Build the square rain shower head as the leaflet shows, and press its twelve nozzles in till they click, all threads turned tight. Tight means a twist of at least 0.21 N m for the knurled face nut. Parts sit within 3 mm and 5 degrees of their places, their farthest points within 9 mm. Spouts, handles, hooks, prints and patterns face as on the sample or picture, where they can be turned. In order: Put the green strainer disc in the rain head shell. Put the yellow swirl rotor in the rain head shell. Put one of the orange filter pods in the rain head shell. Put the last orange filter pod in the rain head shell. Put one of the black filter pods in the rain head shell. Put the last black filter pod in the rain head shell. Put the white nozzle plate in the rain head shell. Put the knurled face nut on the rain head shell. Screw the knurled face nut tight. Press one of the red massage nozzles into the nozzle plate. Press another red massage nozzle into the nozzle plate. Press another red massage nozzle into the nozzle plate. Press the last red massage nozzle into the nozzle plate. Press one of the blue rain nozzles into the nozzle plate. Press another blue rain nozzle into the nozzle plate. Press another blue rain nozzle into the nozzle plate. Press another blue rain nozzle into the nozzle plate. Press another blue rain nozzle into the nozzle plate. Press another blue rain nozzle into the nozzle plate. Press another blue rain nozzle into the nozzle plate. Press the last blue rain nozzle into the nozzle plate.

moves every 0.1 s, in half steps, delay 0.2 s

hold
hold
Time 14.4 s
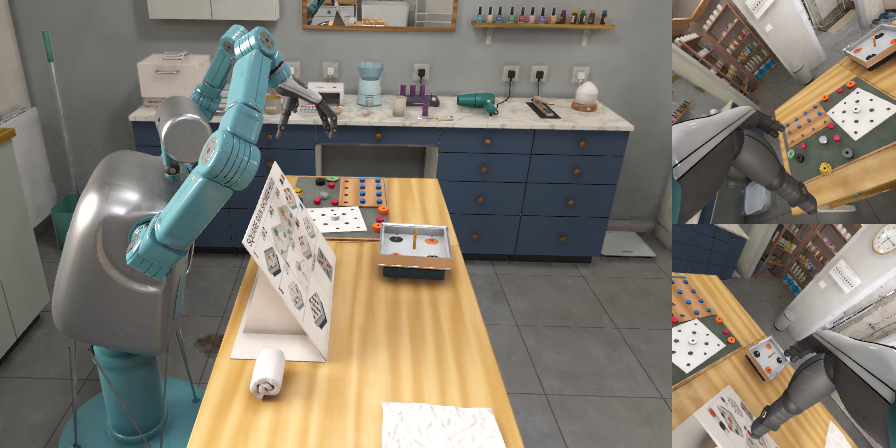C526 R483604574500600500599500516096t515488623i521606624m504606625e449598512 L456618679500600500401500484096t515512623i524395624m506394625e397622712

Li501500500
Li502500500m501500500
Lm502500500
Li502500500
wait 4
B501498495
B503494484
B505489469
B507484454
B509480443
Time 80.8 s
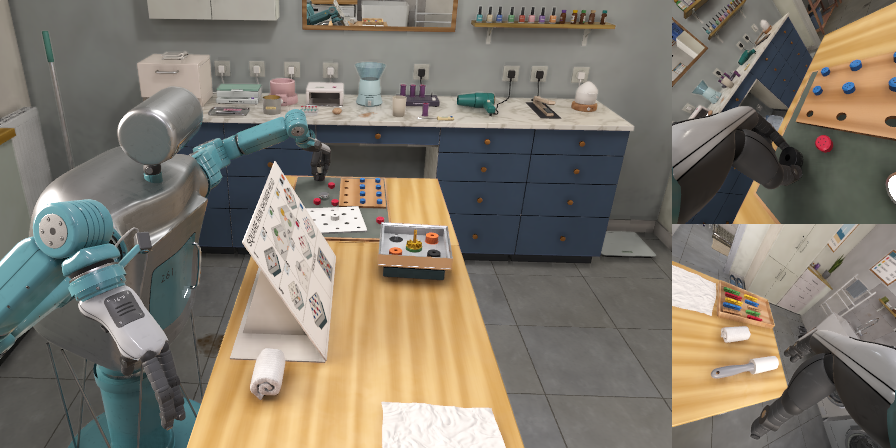C526 R440631393500600500570500428096t515488623i521606624m504606625e370632417 L490680706500600500441500419015t515475624i515435625m506456571e407656681

L530450428500538500500m500500497
L537464415500538500500
L540476408500538500500
L541484406500540500500m500500497
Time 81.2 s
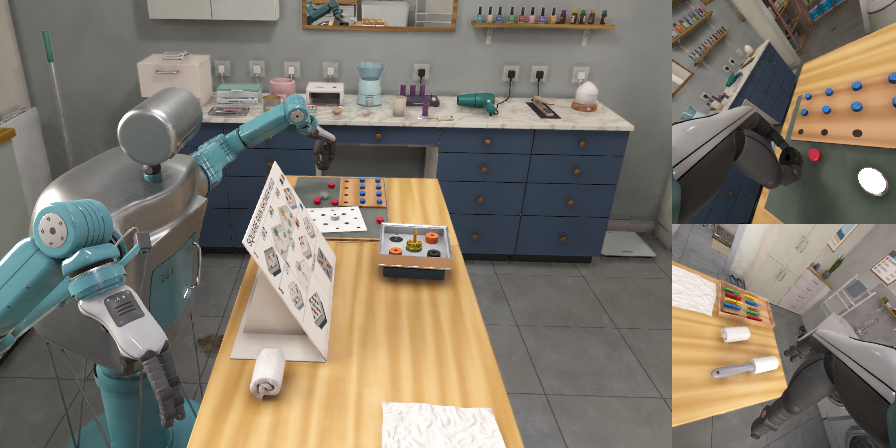C526 R440631393500600500570500428096t515488623i521606624m504606625e370632417 L494667696500600500425500434015t515475624i515435625m506456567e411653682

L541488406500540500500e534488499
L541490406500540500500e540488498
L541490406498540501500m500499499
L539490407497538499500
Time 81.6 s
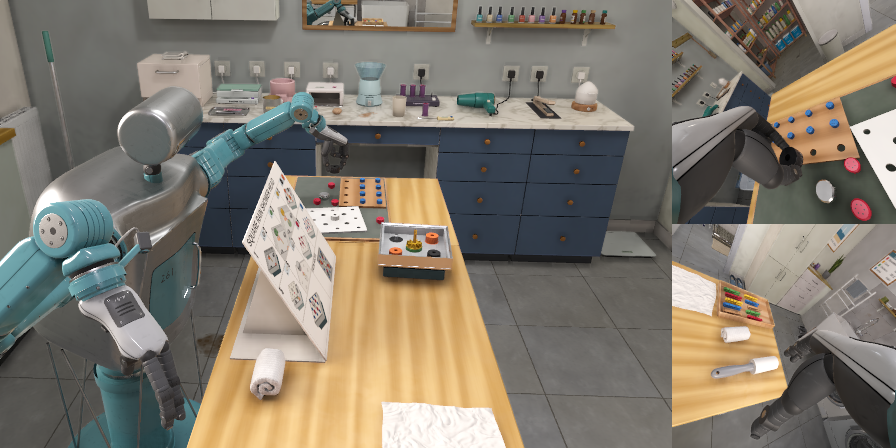C526 R440631393500600500570500428096t515488623i521606624m504606625e370632417 L503663677500600501409500458015t515475624i515435625m506456564e418650682

L539490407499538498500
L539490407500540500500
L541490406500540500500
L542490407497538499500
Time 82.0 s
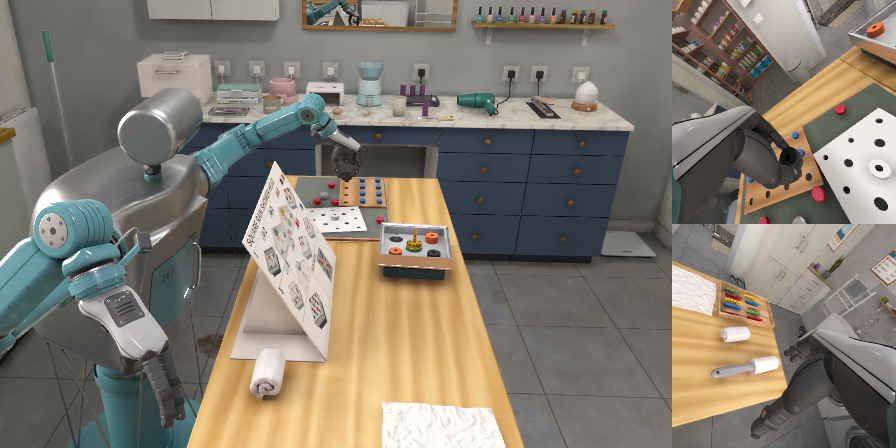C526 R440631393500600500570500428096t515488623i521606624m504606625e370632417 L511661657500600501401500486015t515475624i515435625m506455563e428645681

L542490407497538499500
L539490407500538500500
L539490407500540500500
L541490406499540498500e561468465
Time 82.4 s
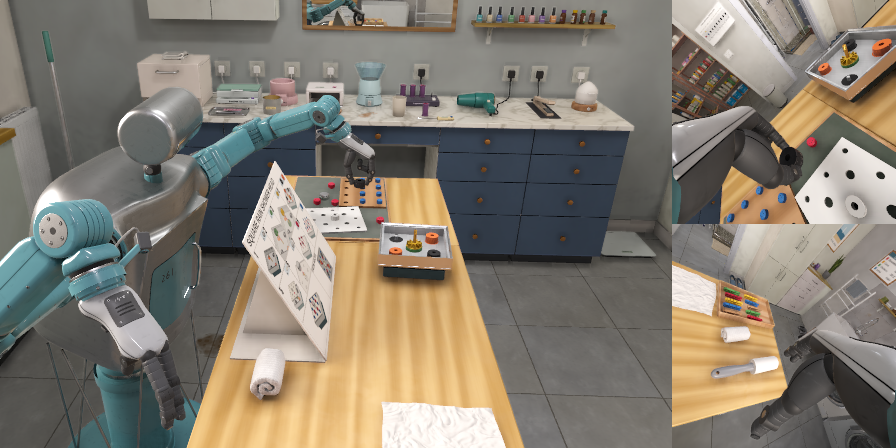C526 R440631393500600500570500428096t515488623i521606624m504606625e370632417 L520659636500600500401500515015t515475624i515435625m506455563e440638677

Re498496501 L541490406499538498500e558464460
L539492407500538500500
L540494408500538500500
L542496407497540499500
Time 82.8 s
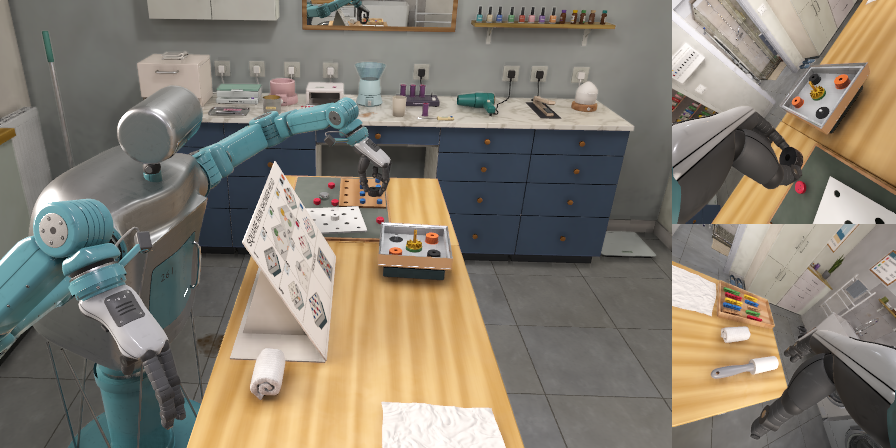C526 R440631393500600500570500428096t515488623i521606624m504606625e369631417 L529657616500600501409500542015t515475624i515435625m506455563e453631670

L540502408497540499500
L532516422499538498500
L525532442499536498500
L514540472500522500500e517510481
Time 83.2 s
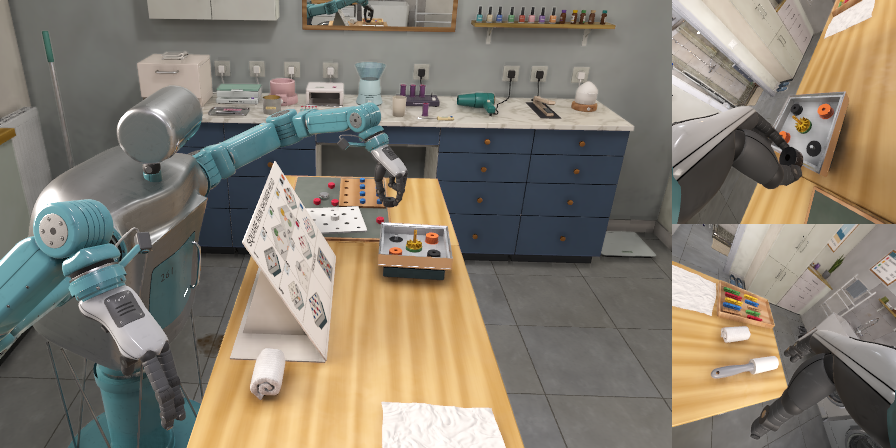C526 R440631393500600500570500428096t515488623i521606624m504606625e369631417 L537656596499600500426500567015t515475624i515435625m506455563e467627657

L504542491500508500500e503508498
L500528500
L499514503
L500508500
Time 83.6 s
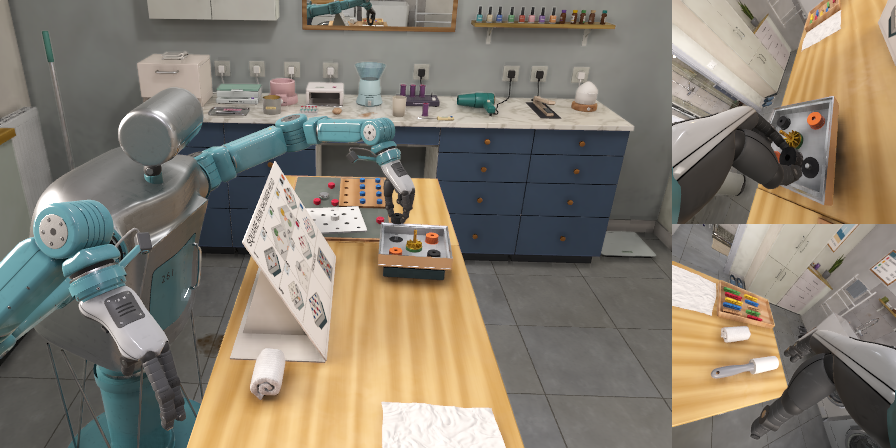C526 R440631393500600500570500428096t515488623i521606624m504606625e370632416 L541664588500600500438500579015t515475624i515435625m506455563e472628652

hold
hold
hold
hold
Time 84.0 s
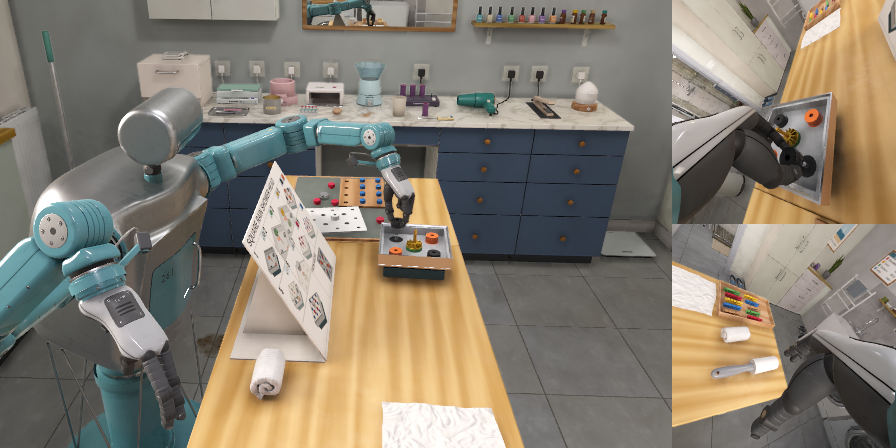C526 R440631393500600500570500428096t515488623i521606624m504606625e370632417 L541666589500600500438500579015t515475624i515435625m506455563e472629652

L498508501
L497516499
L497522499
L500522500
L500522500
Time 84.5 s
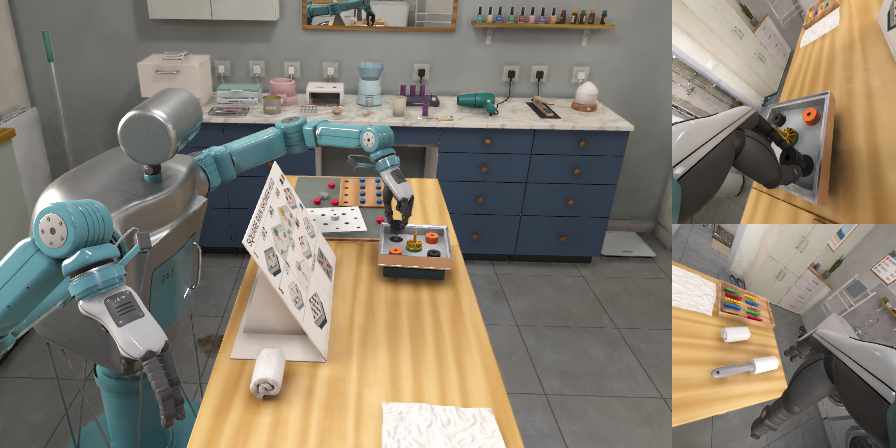C526 R440631393500600500570500428096t515488623i521606624m504606625e370632417 L540668588500600500438500579015t515475624i515435625m506455563e471630652

L500518500
L500516500
L500516500
L500516500
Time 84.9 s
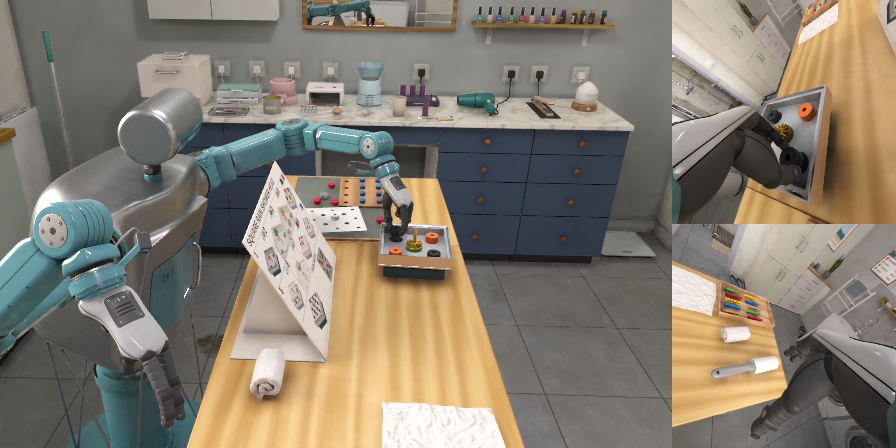C526 R440631393500600500570500428096t515488623i521606624m504606625e370632417 L540673588500600500438500579015t515475624i515435625m506455563e471632653

L501512502
L501506502
L500502500
hold
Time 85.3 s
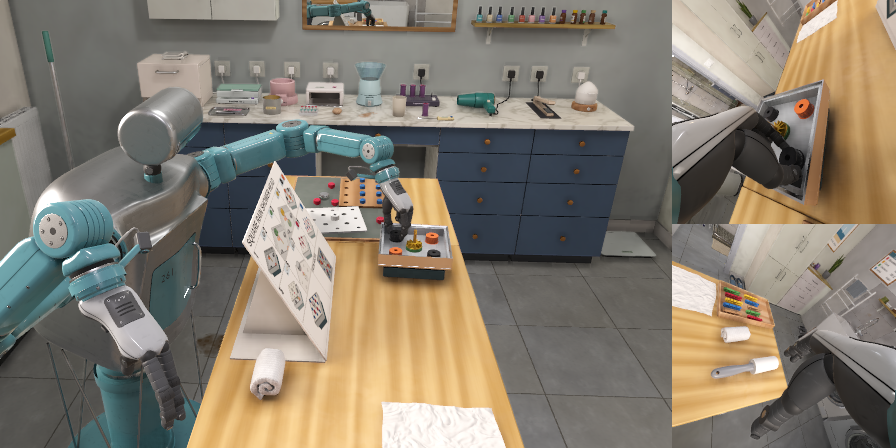C526 R440631393500600500570500428096t515488623i521606624m504606625e370632417 L540675588500600500438500579015t515475624i515435625m506455563e471633653

hold
Lt501493498i501507498
Lt501500500i500501500
Lt500501500i500499500
L500498500t500502500i500499500
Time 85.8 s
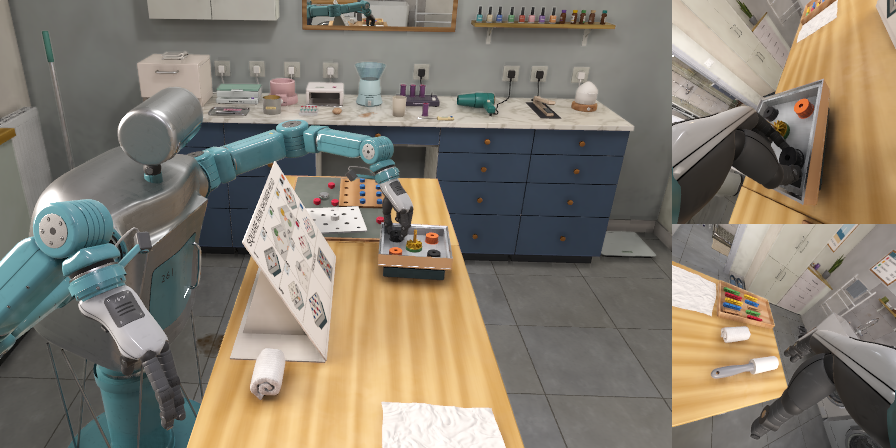C526 R440631393500600500570500428096t515488623i521606624m504606625e370632417 L540676588500600500438500579015t515475624i515435625m506455563e471633653

L500492500t500502500i500498500
L500482500t500499500i500501500
L500468500t500503500i500497500
L498454501t500502500i500495500m500501503
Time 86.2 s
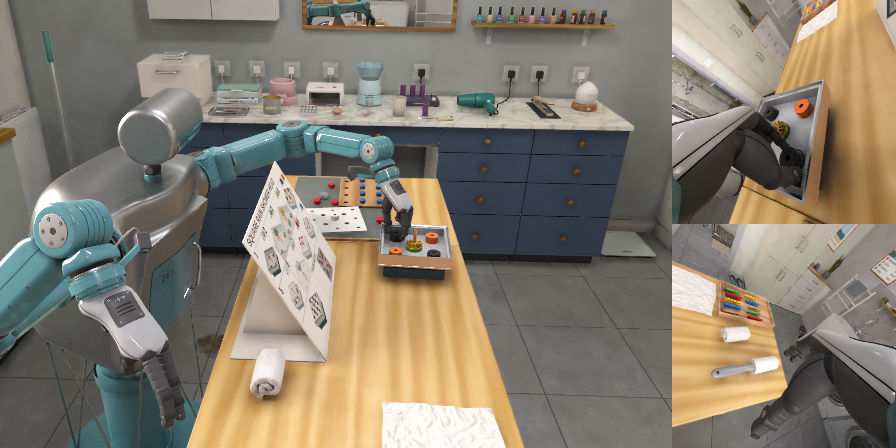C526 R440631393500600500570500428096t515488623i521606624m504606625e370632417 L540675588500600500438500579019t515478624i515432625m506455563e471633653

L498438501m500501506
L492428507500496500500e495468499
L473446534500484500500m500500506
L451474563500474500500m500500506
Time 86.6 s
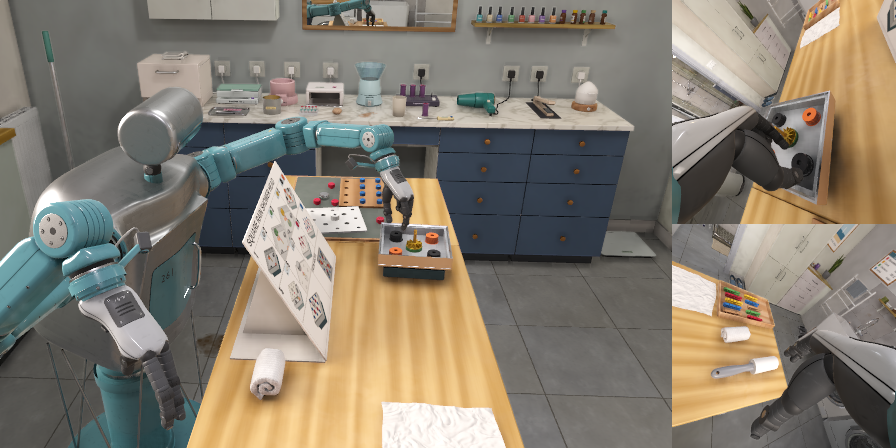C526 R440631393500600500570500428096t515488623i521606624m504606625e370632417 L540666589500600500438500579022t515479624i515428625m506456566e472630652

L439498579500468500500
L436508578500466500500
L436514578500466500500
L436518578501466502500
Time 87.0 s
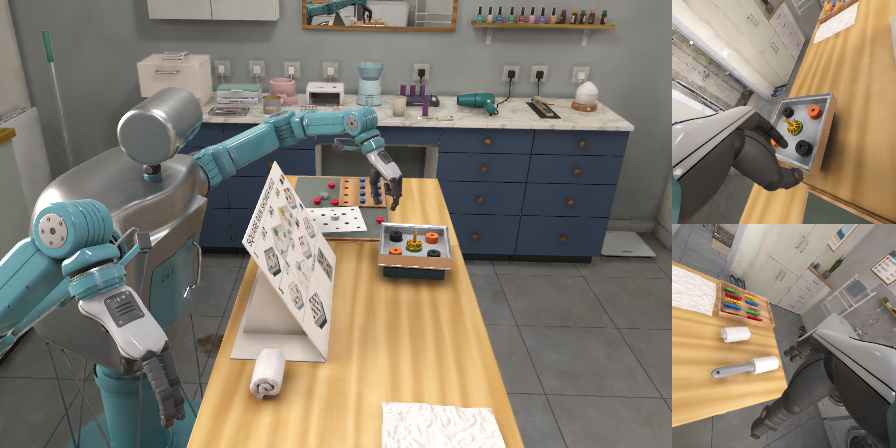C526 R440631393500600500570500428096t515488623i521606624m504606625e370632417 L531658600500600500426500567023t515480624i515427626m507457573e462629662

L436520578501466502500
L438522577501466502500m500500501
L440528576501468502500
L442536572501470502500
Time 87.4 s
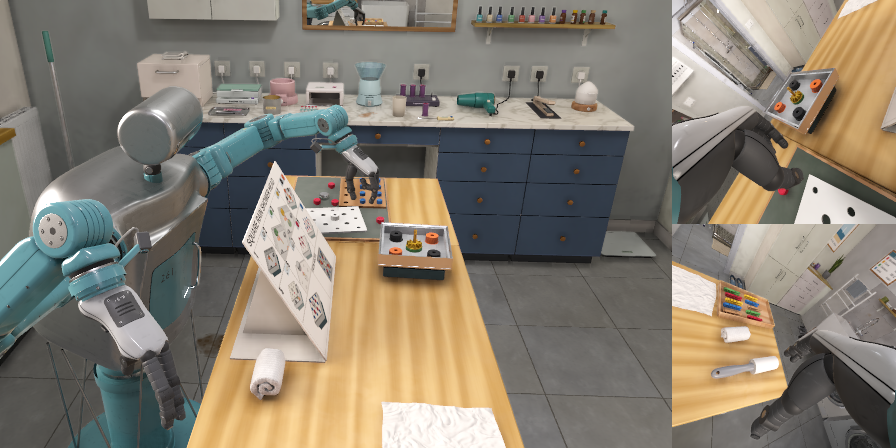C526 R440631393500600500570500428096t515488623i521606624m504606625e370632417 L518662616501600500411500546023t515480624i515427626m507457574e445636675

L451542563500474500500e425542517
Re503504498 L460546551500478500500e435540512
L475544533501486502500
L485538518501492502500
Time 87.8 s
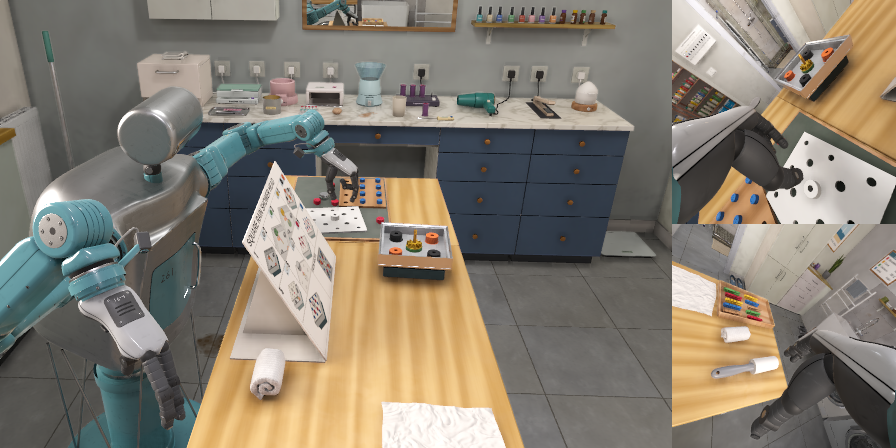C526 R440631393500600500570500428096t515488623i521606624m504606625e370632417 L505669631501600500403501525023t515480624i515427626m507457574e428644681

L492530507
L498518501
hold
hold
